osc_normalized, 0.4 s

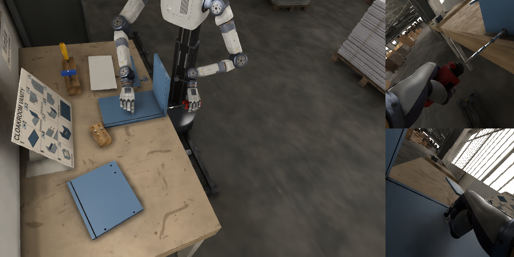R 711 46 876, 38 28 -88, 73 50 47, 0, tips 21 44 80, 21 48 125, 6 44 74, -10 40 66, -22 39 60. L 444 294 810, 19 6 -98, -74 -65 -19, 3, tips 15 -35 122, 21 -60 124, 4 -47 121, -13 -54 122, -28 -58 108. Base. Camera 1463 598 1888, -63 -15 -76, -42 89 16

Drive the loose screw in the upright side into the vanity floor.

[0.000, 0.000, 0.000, 0.000, 0.000, 0.000, 1.00, 0.000, 0.000, 0.000, 0.000, 0.000, 0.000, 0.000, 0.000, 0.000, 0.000, 0.000, 0.000, 0.000, 0.000, 0.000, 0.003, 0.000, 0.008, 0.000, 0.000, 0.000, 1.00, 0.000, 0.000, 0.000, 0.000, 0.000, 0.000, 0.000, 0.000, 0.000, 0.000, 0.000, 0.000, 0.000, 0.000, 0.000, 0.000, 0.000, 0.000]
